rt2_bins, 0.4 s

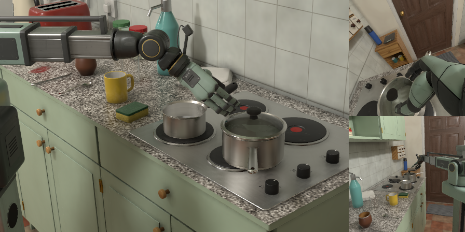R 6 -768 1098, 51 -62 -60, -86 -44 -27, 68, tips 15 5 124, 21 88 126, 4 88 125, -12 89 122. Camera -1401 -820 1672, 90 12 -41, 12 -99 -4

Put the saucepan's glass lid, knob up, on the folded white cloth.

0 140 115 130 166 160 102 76 128 128 128 128 128 128 128 128 128 128 128 128
